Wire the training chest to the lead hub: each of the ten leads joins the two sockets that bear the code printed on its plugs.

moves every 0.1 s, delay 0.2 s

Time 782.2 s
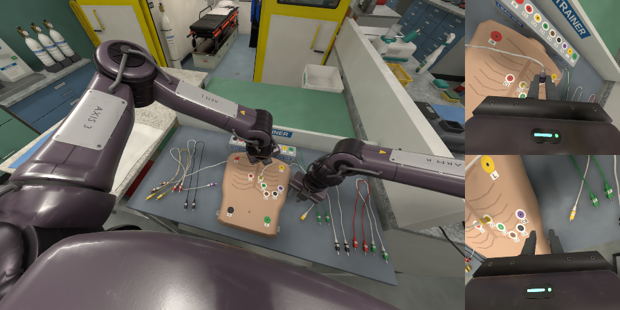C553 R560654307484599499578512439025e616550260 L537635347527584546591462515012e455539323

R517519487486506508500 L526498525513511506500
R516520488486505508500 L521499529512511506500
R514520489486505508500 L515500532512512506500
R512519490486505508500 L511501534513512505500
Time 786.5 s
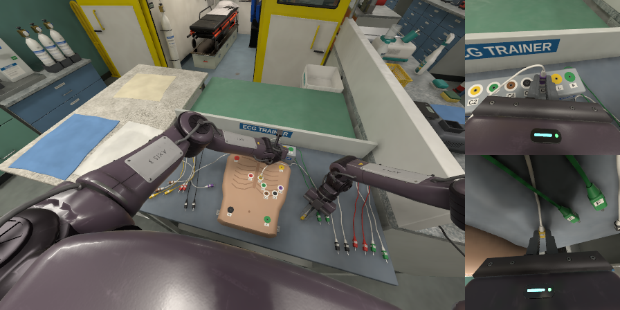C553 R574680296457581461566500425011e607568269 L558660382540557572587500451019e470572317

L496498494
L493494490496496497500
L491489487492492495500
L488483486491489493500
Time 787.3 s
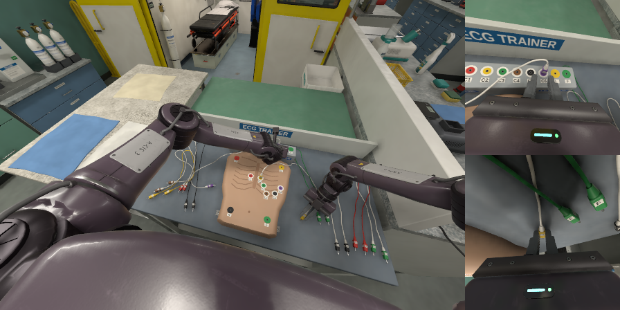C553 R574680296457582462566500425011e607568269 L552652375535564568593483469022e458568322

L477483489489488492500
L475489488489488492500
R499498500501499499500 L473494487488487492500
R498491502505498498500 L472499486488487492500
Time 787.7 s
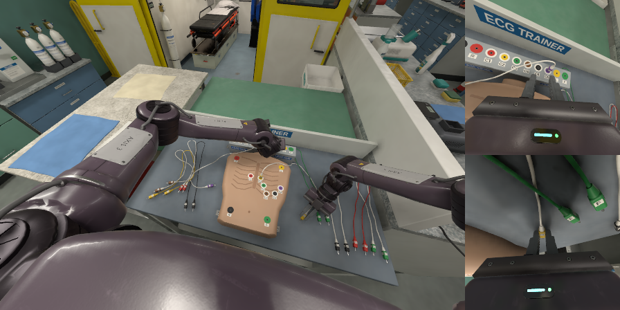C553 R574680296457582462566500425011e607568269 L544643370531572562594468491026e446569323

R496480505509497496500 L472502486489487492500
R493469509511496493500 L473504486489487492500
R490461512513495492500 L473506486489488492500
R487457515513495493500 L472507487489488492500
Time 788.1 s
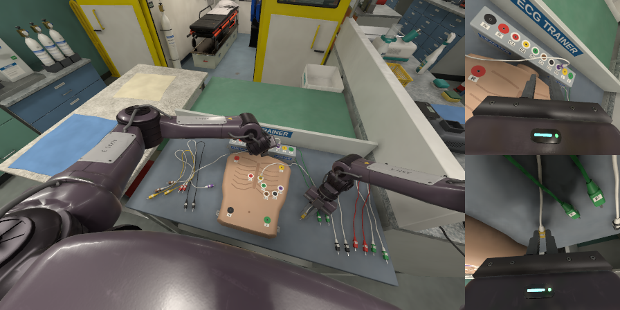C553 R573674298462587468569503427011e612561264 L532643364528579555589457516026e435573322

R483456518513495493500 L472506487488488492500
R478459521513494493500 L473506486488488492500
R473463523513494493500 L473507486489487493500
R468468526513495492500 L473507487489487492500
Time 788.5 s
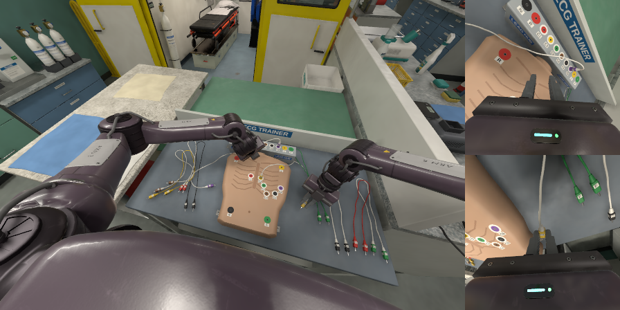C553 R568655306475596485575509434011e616550260 L520646359529584546577451540026e423576319

R466473528513495492500 L473507487489488492500
R463479530514495493500 L472507487489488492500
R463483531514495493500e475488527 L473507486488488492500
R463486533514495493500 L474507486488488492500
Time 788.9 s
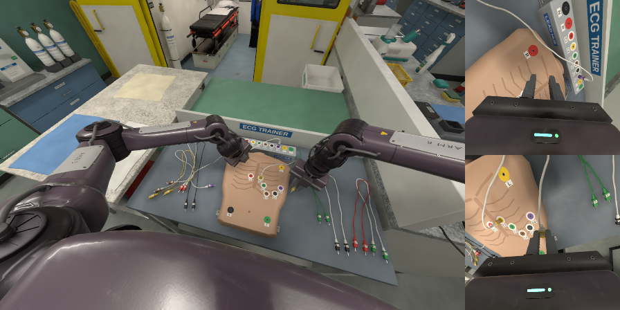C553 R554642318487599503581513443011e609545268 L509649353531588537561452562026e411578313

R462489534514495493500 L474508487489488492500
R462493534514495493500 L474510487489487492500
R463494535514495493500 L474511487489487492500
R465495537514495492500 L474512487489488492500
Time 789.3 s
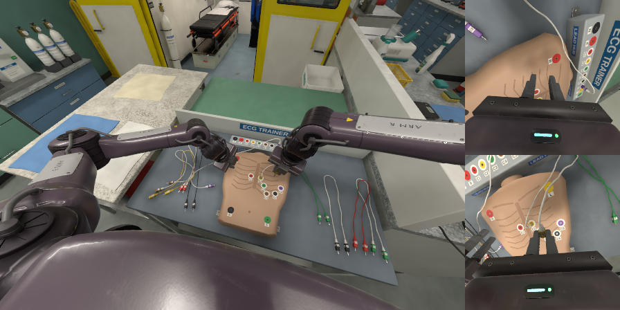C553 R538637333497597523587514453011e595542281 L497653347536589527542458581026e400578305

R468495540514495492500e457498521 L475514488489488492500
R475496543514495493500e461498516 L476514488489487492500
R483497547514494493500 L477515488489487491500
R493500549514494492500 L478516488489488491500
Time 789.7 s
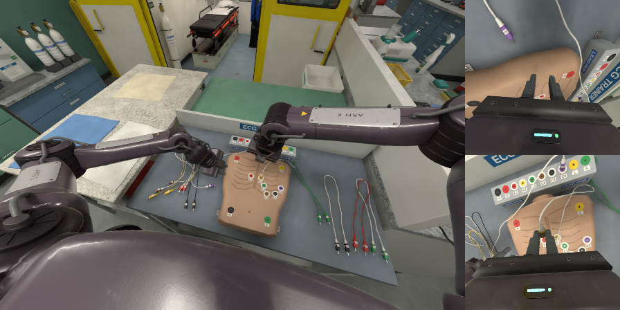C553 R524635351505590543592513463011e577541290 L487659342542588520520470593026e390577297

R502501550514495492500 L478517488488488492500
R509502550514495493500 L479517489488488492500
R513506548514495493500 L481517490489488492500
R513516541514494493500 L485514492491490493500
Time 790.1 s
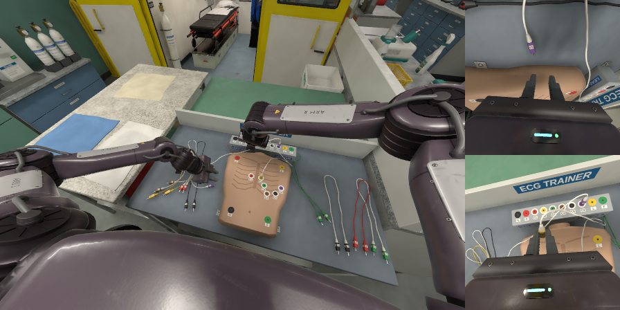C553 R521635373511579561596508472011e567544294 L477666337550585513499486599026e384575289

R510524533514494493500e491529504 L488511493493492495500
R507529520512495494500e498537500 L493506495496495497500
R505529507510497495500e501537498 L497502498
R505523501506498497500e503527497
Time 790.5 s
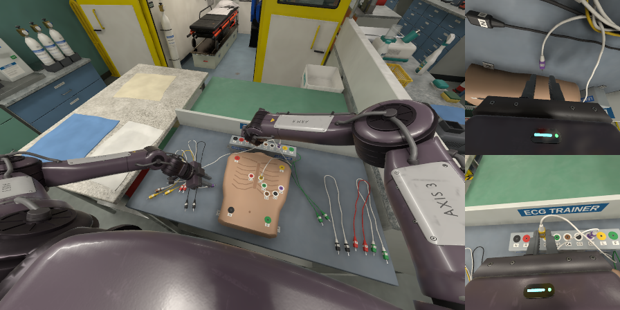C553 R525643390513563576598503482011e563556295 L471672334557582510484500599026e382575286

R503515499e501517498
R501506499e500508499
hold
hold
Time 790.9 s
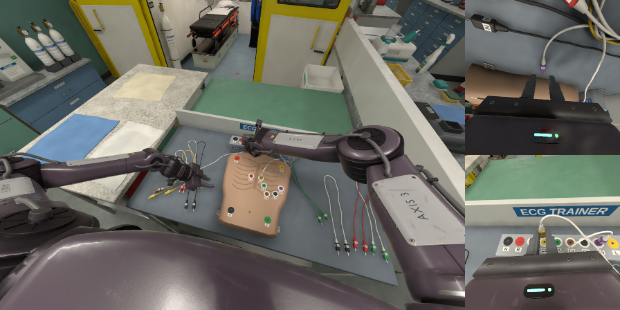C553 R526652391513557581599500484011e564564294 L470672334557582510483500599026e382575286

hold
hold
R501500499 L501500499
R502500498 L502500499
hold
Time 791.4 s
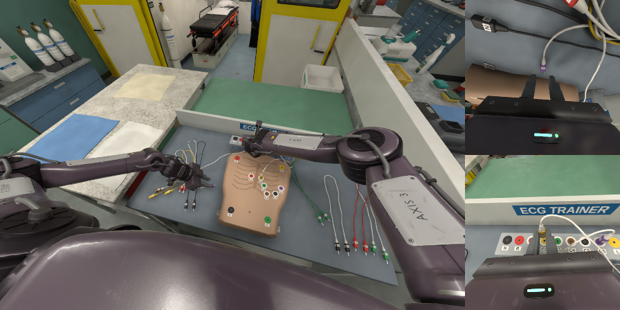C553 R526652391513558581599500484011e564564294 L470672334557582510483500599026e382575286

R500499499
hold
hold
L497499498500506500508
L494497497500512500500
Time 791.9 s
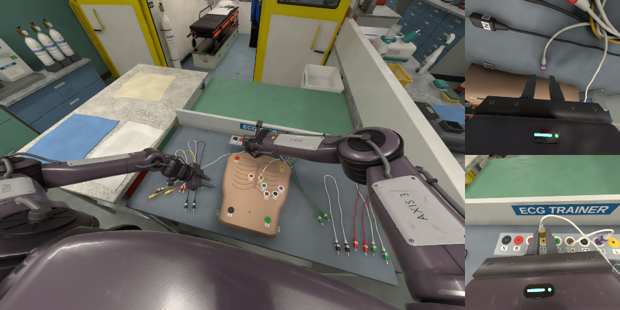C553 R527652391513558581599500484011e564564294 L471672334557582510483500599026e382575286

R500499499 L492497496500516500500
L491497495500518500500
L490496495500518500500
L489496495500518500500
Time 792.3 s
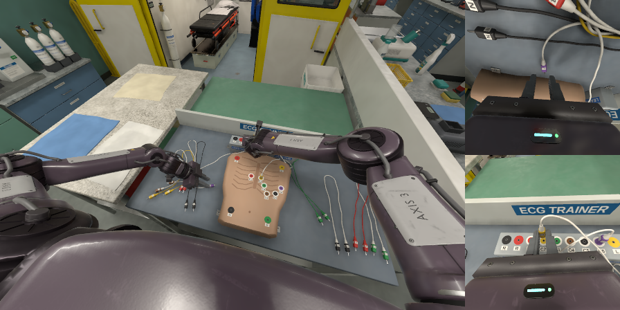C553 R527652391513558581599500484011e564564294 L468671333558582499502500600026e383575288

L489496495500519500500
L490496495500519500500
L490496494500518500500
L489497494500518501500
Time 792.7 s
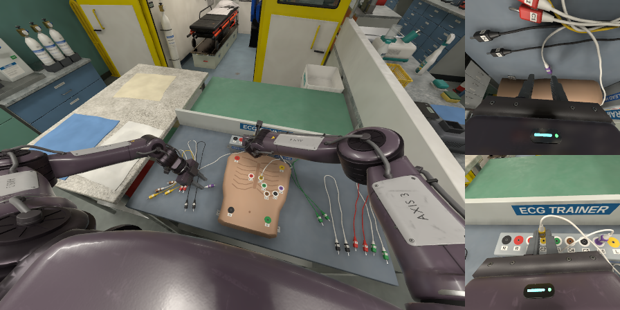C553 R527652391513558581599500484011e564564294 L463670331555582483531499595034e386575292

L489497495500519501500
L489497495500518500500
L489497494500518500500e513497517
L489498494500519500500
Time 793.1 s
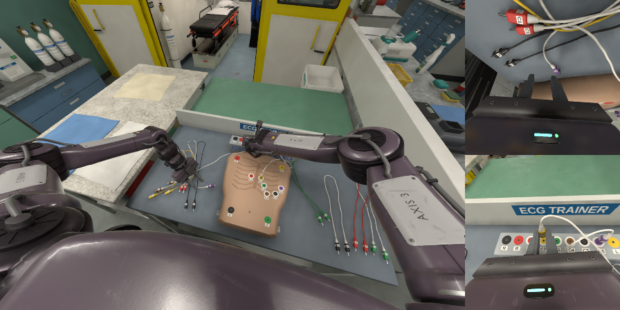C553 R527652391513558581599500484011e564564294 L459668329548582468556500583034e390575297

L489498495500519500500
L489498494500518500500e515494518
L489498494500518500500e516487520
L489499495500518501500e517487518
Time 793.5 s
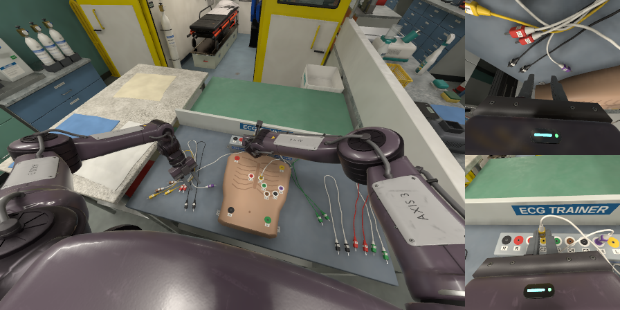C553 R527652391513558581599500484011e564564294 L454668327537582456577500564034e395572304

L489500495500518501500e518488517
L489501494500519500500e519488517
L489502495500519500500e521487517
L489502495500518500500e519490514
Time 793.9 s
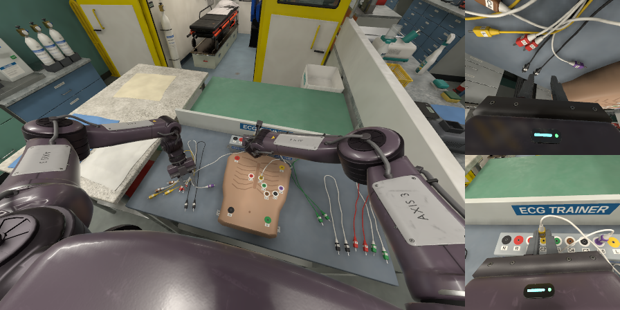C553 R527652391513558581599500484011e564564294 L449667325523582447592500540034e402566311

L490503495500518500500
L490505494500518500500
L491506495500518500500
L493507496500518500500
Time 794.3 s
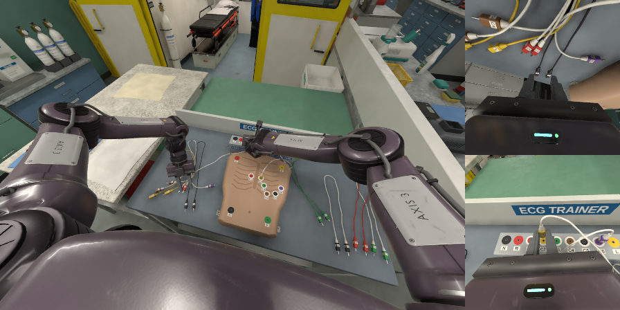C553 R527652391513558581599500484011e564564294 L444669323507582443599500512034e409563315

L494506497501516500500
L495505497501512500500
L497502498500507501500
hold
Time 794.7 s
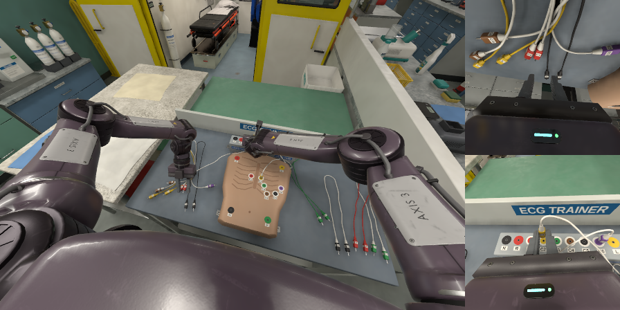C553 R527652391513558581599500484011e564564294 L441672322493582443599500487034e414564318

L500500499
hold
hold
hold
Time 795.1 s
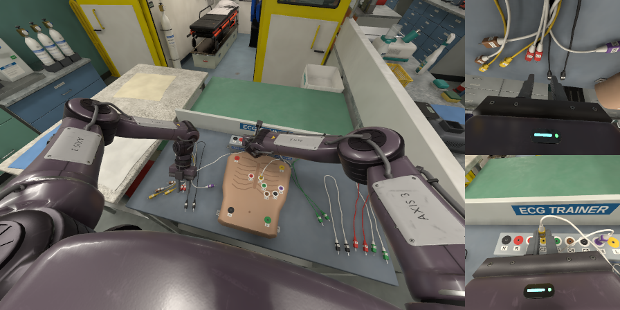C553 R527652391513558581599500484011e564564294 L441672322490582443599500483034e415564318

R499506499 L495504500504504498490
R499513500 L491509501508508498500
R499513500e495517498 L492511501509509498500
R499510499e499516497 L497512501508509498500
R501509498 L500511500505506499500
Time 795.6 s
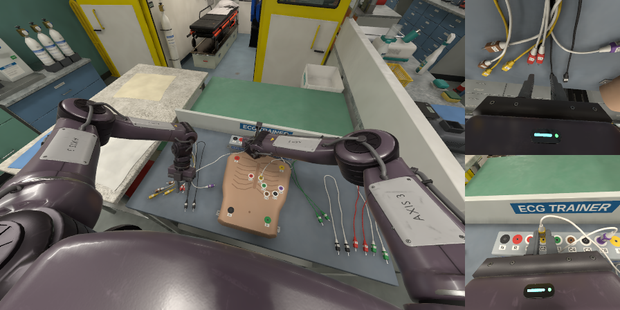C553 R527656391513558581599500484011e563568293 L439675322487586451597500475034e411563317

R500510498500500500500 L500510499
R499511499 L499508499
R499512499 L498504500500500499520
R500513499 L496502501
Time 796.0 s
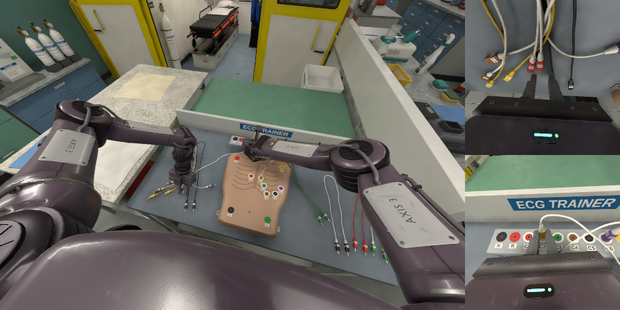C553 R527660391513557581599500484011e562572293 L438680323485589457595500468024e412565317

R500514499 L493501504
R499513499e497510498 L492501505
Re498509498 L493501505
hold
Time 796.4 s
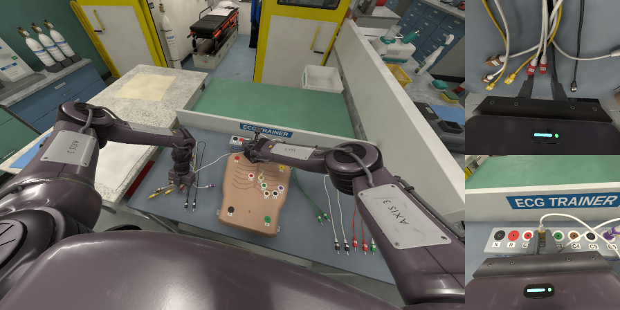C553 R527661392514556582599500484011e562573293 L436681325486589457595499468044e411565318

L497500502
hold
hold
hold
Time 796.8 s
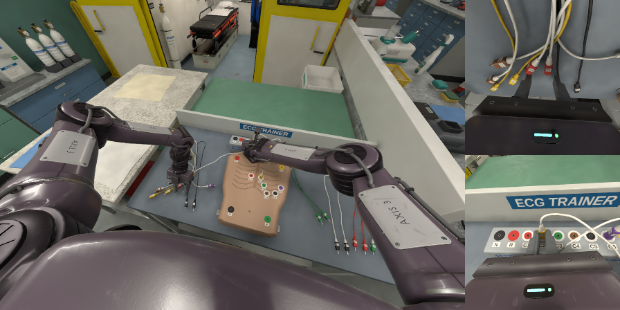C553 R527661392514556582599500483011e562574293 L435680326486589457595499468044e411565318

hold
L500501501
L500501502
hold
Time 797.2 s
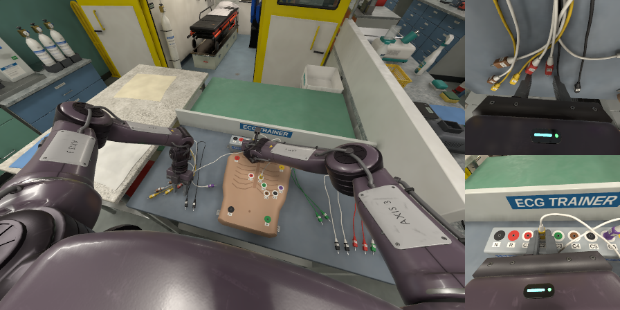C553 R527661392514556582599500483011e562574293 L435680326486589457595499468044e411565318

L499501501
hold
hold
hold
L502500499502496500476
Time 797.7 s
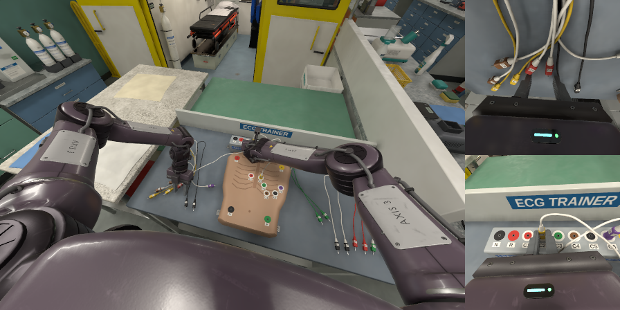C553 R527661392514556582599500483011e562574293 L435680326486589457595499468044e411565318

L506499498503494500500
L506499500502496500500
L505499503
L505499508
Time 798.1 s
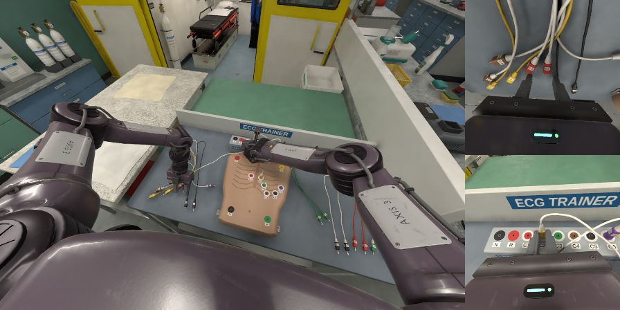C553 R527661392514556582599500483011e562574293 L437680326489590459597500474027e409565317

L505500512
L504501514
L503501514
L502500512
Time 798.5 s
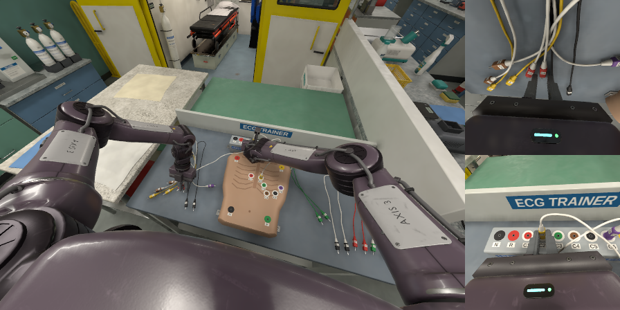C553 R527661392514556582599500483011e562574293 L439680330489590459597500474020e413565318

L501500508
L500501505
L500501502
hold
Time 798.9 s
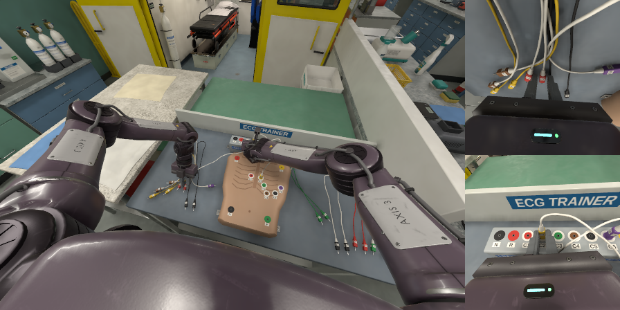C553 R527661392514556582599500483011e562574293 L440680334489590459597500474020e416566320

L500500500500500499480
L499500501
hold
hold
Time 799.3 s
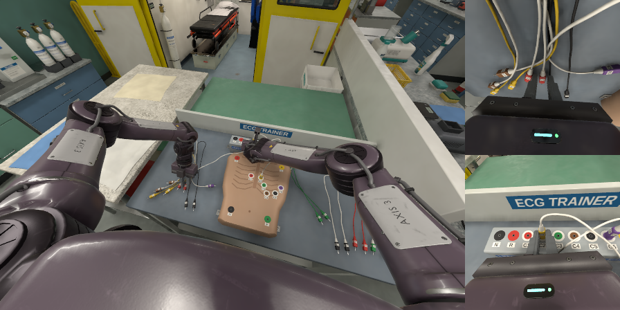C553 R527661392514556582599500483011e562574293 L440680334489590459596499474018e416566319

hold
hold
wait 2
R500505499498499500510 L502491500505500499500
R499500499 L505480501511500497500
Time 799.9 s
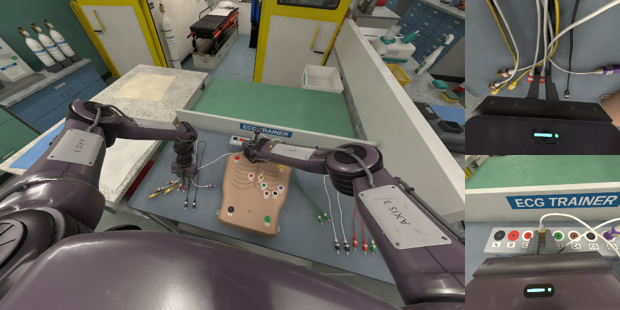C553 R527661392514556582599500483011e562574293 L440680334489590459597499474012e416566319

R499499499 L509469501515501495500
R499499498 L512462499516501495500e465475480
R499498496 L518458499516501495500e472477481
R500497493499500500500e500500501 L524458500516501494500e479482483
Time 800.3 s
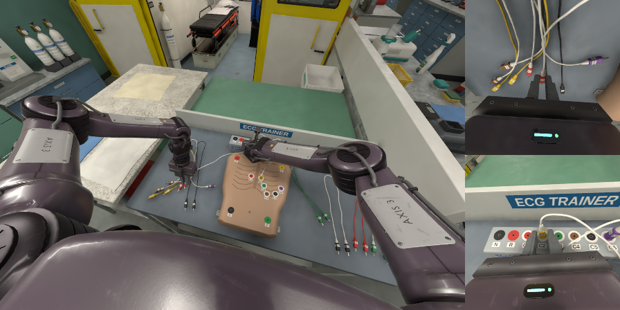C553 R527661391513557581599500484021e563572292 L444667333495598479596499473012e400556311

R499493487494499500500 L531461501516501494500
R499487481489498500500 L535465501516501495500
R505477477486498499500 L539469502516501495500
R511470473484497499500 L542473503517501495500
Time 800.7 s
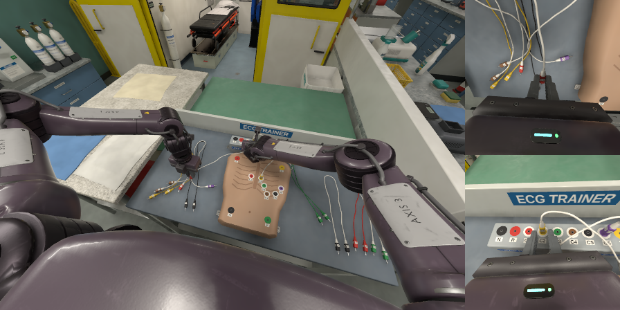C553 R526658386512564576599499486021e568568292 L457650334503600503596498471012e393550305

R518468470484496499500 L544477502517502495500
R523471467483497499497 L545480502516502494500
R527482463483497499500 L547484503516501494500e531494522
R530493460483497499500 L548489503517501495500e540494525
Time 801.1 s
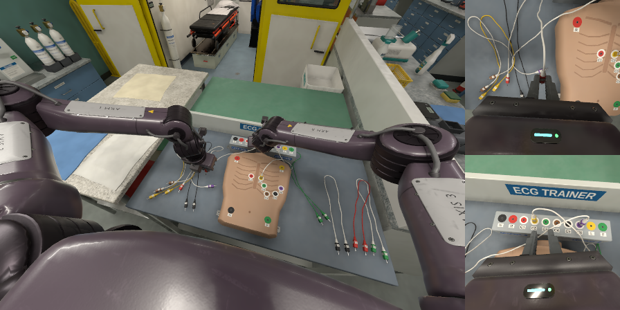C553 R533645373510580559599494492021e580556290 L476639336511595528595498469012e398547310

R531502459482497499500 L549493503517501495500
R531506459482497499500e520491488 L549497503517501494500
R531509458483497499500 L549501503517501494500
R530510458483497499500 L547505503517501495500
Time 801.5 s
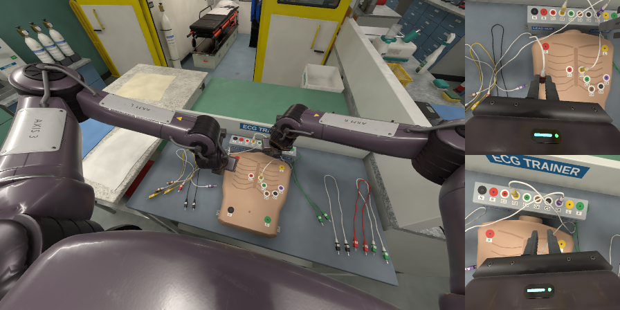C553 R546644356508592537600492498018e591551284 L498635337519584551594499467012e418546320

R530511458483497499500 L542514502517501495500
R530510459483496499500 L534524501516502494500
R529510459483496499500 L520529500514502495500e533518500
R527510459483497499500 L507529500512501496500e530509499
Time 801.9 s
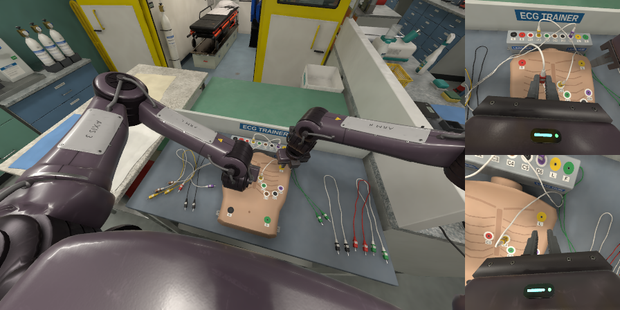C553 R560649338508599513599492506018e599550279 L517641338526566570594499465012e440556325

R528511460483497499500 L500522500507500498500e522504500
R529513461483497499500e504497497 L497513500
R528516461483497499500e499496501 L497506500
R527519463484497499500
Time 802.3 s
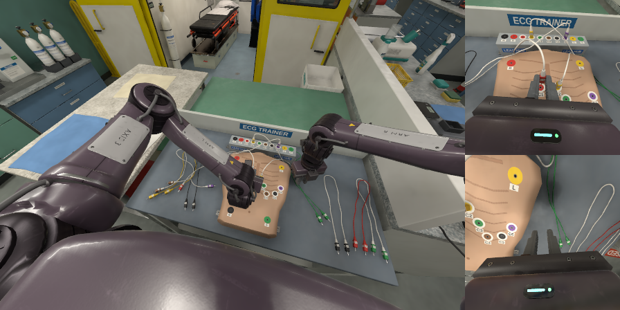C553 R573654320508599488599493513018e603550275 L519651339529557577594500465012e450559325

R526522464484497499500
R526524464483496498500
R522524468483496498500
R518522474484497499500
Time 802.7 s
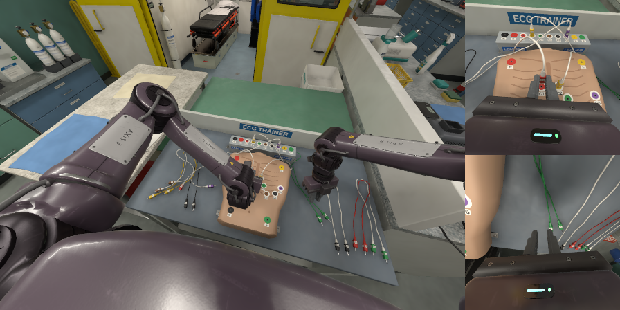C553 R585664304511593464598496520018e602554277 L519652339529557577593500465012e450559325

R513516480487497499500
R509511486489498499500
R504505493494499499500
hold
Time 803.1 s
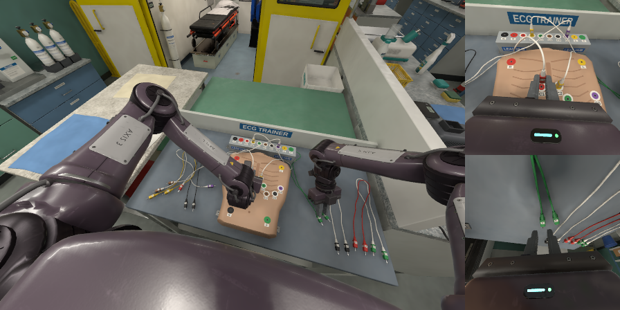C553 R592672295514583445597500524018e595563281 L519652339529557577594500465012e450559325

hold
hold
R499499499500500500500
R498499499 L499499498
R497499499 L499499497
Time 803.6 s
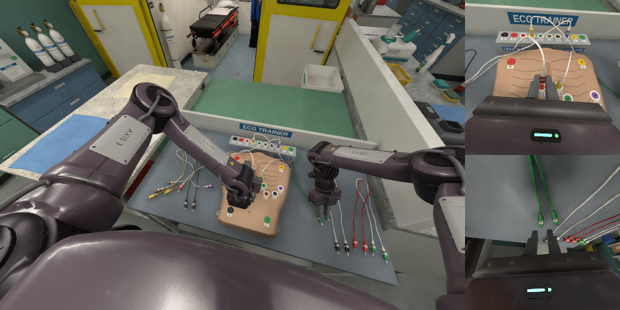C553 R592672295514582444597500524018e594564282 L519652339529557577594500465012e450559325

hold
hold
hold
R498507498500501500500 L498500498504500498500
R498514497 L498501498507500497500
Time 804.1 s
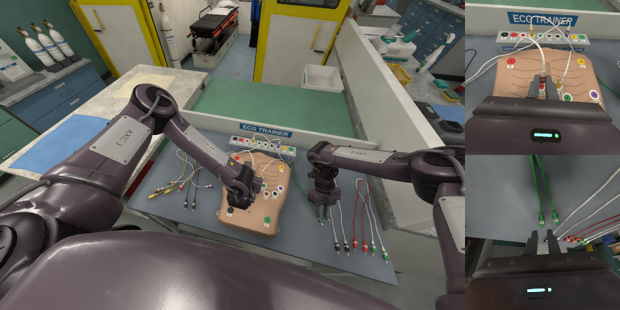C553 R592672295514582444597500524018e594564282 L519652338529557577594500465012e450559325

R498516497500501500500 L499507499505500498500
R498513499 L499513501502500499500
R499509499 L499513501
R499505499500500500481 L499510500
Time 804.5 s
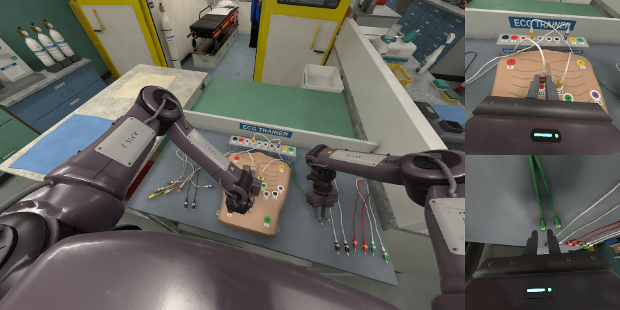C553 R592678294513582444597500523018e592568283 L519654338530551580594500465012e455561324

L499509499
L499512500
L499511500
R500500500 L499511500
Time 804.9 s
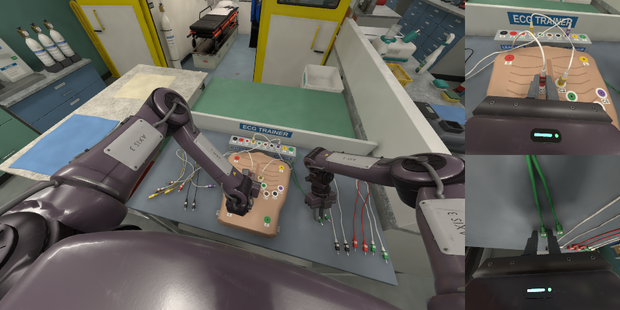C553 R591680294513582444597500523017e591570283 L519659339531550581593500464012e459562323

R500500500 L499511500
L499513500
hold
hold
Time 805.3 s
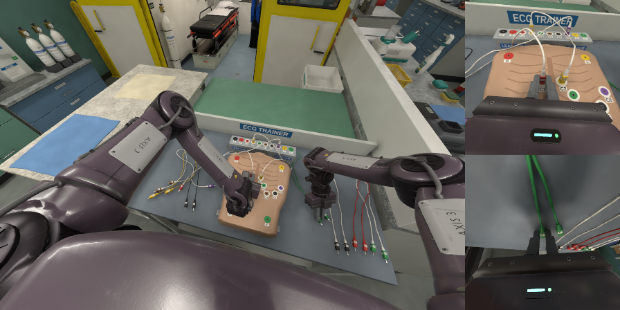C553 R592680295513582444597500523012e591570284 L520660339531548582594500465012e461563324

hold
hold
R500500501
R500500502
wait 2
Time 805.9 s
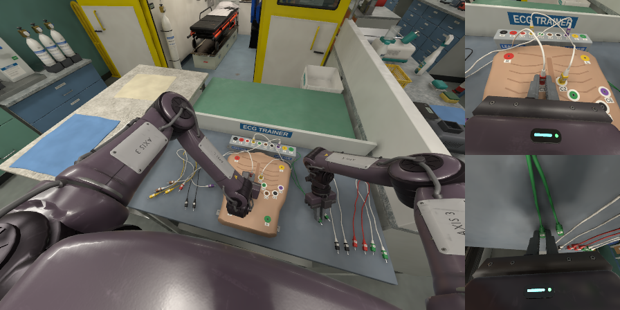C553 R592680295513582444597500523012e591570284 L520660340531548582594500465012e461563324

hold
R498493501505498503500 L499507500496500501510
R496484500509496506500 L499501500
R494478499512495508500 L499500500
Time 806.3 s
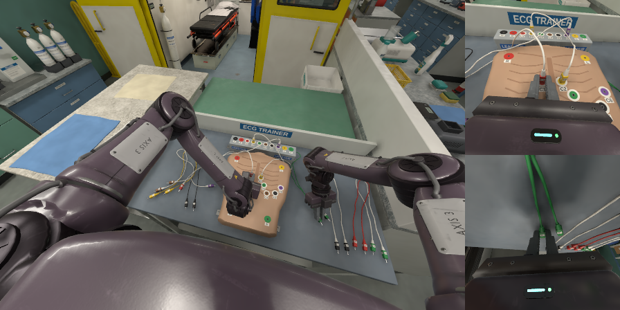C553 R592679295512584447597501524012e594568282 L520660339531549582594500465012e460563323

R491475498513494509500 L499500499
R488473498513494510500 L498500497
R485473498513494510500 L497498493499501501500
R483475497514494510500 L494493487494500503500
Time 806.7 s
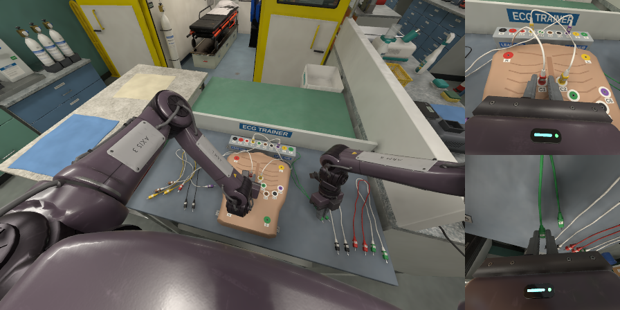C553 R588669294504593465594508534012e609555268 L519660338530551581594500465022e458562323

R482477497514494510500 L490487483489500504500
R480479497513494510500 L485478486485500505500
R478480497513494510500e516500464 L480471491483500506500e456489502
R477482498513494509500 L473470496483500507500e459480500
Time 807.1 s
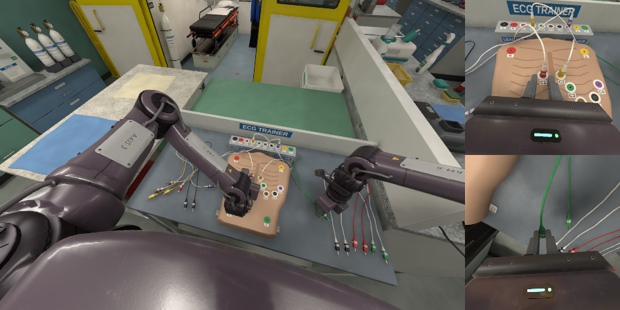C553 R581659294492599485588514545012e620550252 L515654332527564572593500464022e445562325

R477484497513494509500 L468474499483501507504
R476485498514494510500 L462485501483500507500
R474486498514494510500 L458496501483500507500
R473488497514493510500 L457503500482500507500
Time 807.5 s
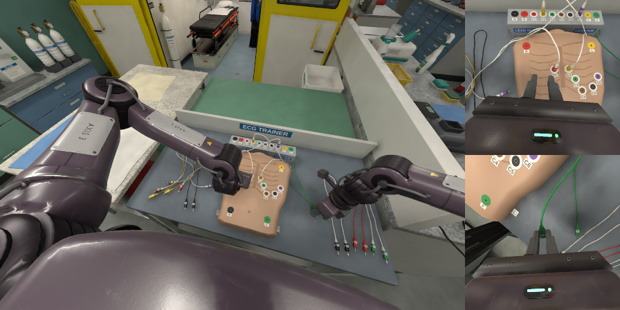C553 R571651293478598505582516556012e625551236 L501644332520583552593501464022e425552323

R472490497514493510500 L457507500482500507500
R472493497513494510500 L458510500483500507500
R472495497513494510500 L458511500483500507500
R471496497514494510500 L458512500482500507500
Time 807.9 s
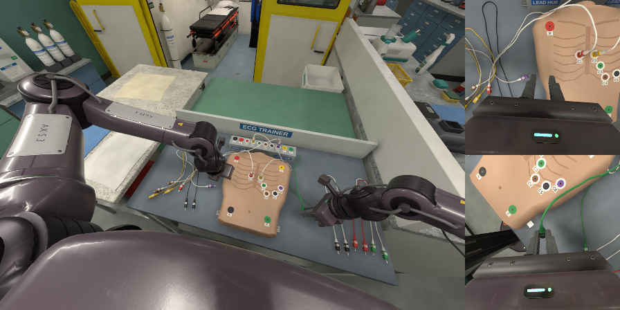C553 R559647292463590521573514567012e627553224 L483646332510595528593501463026e408550316

R471498497514494510500 L458512500482500507500e489498493
R471500497514494510500 L458513500483500506500e495499496
R471501497514494510500 L459514500483500507500
R472503497514494509500 L460518499482500507500
